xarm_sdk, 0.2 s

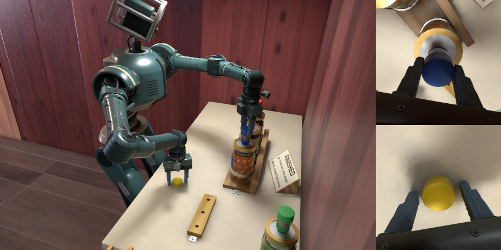R 300 -205 17, 0 0 -100, -83 -55 0, 60. L 542 -79 249, 0 -1 -100, 63 -77 1, 42. Base. Camera 654 -1095 791, -29 83 -47, 94 34 2
right.set_servo_cartesian([299.7, -205.1, 17.3, -179.8, 0.0, -56.3])
right.set_gripper_position(467)
left.set_servo_cartesian([542.4, -78.9, 248.9, 179.5, 0.1, 39.2])
left.set_gripper_position(322)
base.move(0.0, 0.0, 0.0)

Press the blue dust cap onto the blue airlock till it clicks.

right.set_servo_cartesian([299.5, -205.0, 17.0, -179.8, -0.1, -56.3])
right.set_gripper_position(258)
left.set_servo_cartesian([542.1, -78.0, 251.8, 180.2, 0.4, 40.2])
left.set_gripper_position(631)
base.move(0.1, 0.0, 0.0)
